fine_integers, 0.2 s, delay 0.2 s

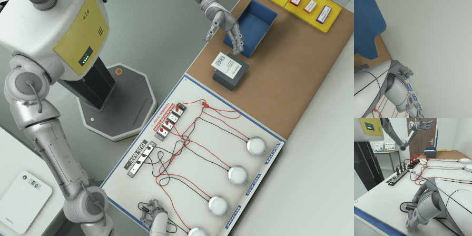R 537 -451 4, -61 5 -79, 7 100 0, 11, tips 17 31 122, 18 69 123, 7 47 80, -11 43 71. L 546 188 329, 30 -95 9, -90 -25 35, 104, tips 9 10 133, 25 -112 135, 6 -113 135, -11 -113 131. Base. Camera 568 -260 1093, -7 19 -98, 90 43 2
53671,-45085,407,-905,-24803,-327,1068,1656,3136,12172,1849,6926,12290,697,4722,8021,-1065,4319,7123,54569,18770,32875,14428,-7028,12159,10370,877,988,13310,2491,-11248,13484,647,-11252,13532,-1139,-11325,13128,0,0,0

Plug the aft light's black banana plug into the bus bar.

53604,-45118,99,-894,-24791,-300,297,1779,3803,12214,1849,6693,12350,717,4718,8001,-1064,4281,7068,54638,18764,32865,14432,-7027,12155,10370,877,987,13310,2493,-11248,13484,647,-11252,13532,-1141,-11325,13128,-4,11,3
